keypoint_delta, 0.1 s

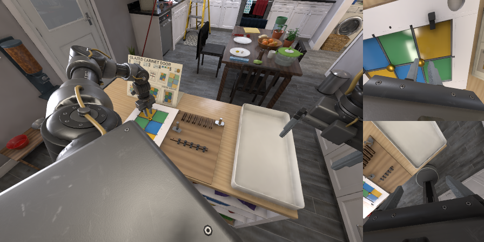R 319 311 176, 0 100 0, 67 0 -74, 110. L -214 665 623, 0 100 0, 70 0 71, 24. Base. Head 48 50. Camera 1616, 0 77 64, 100 0 0

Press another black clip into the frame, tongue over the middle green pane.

R500500500 L530499474505501495495501506 B500500500 E499500
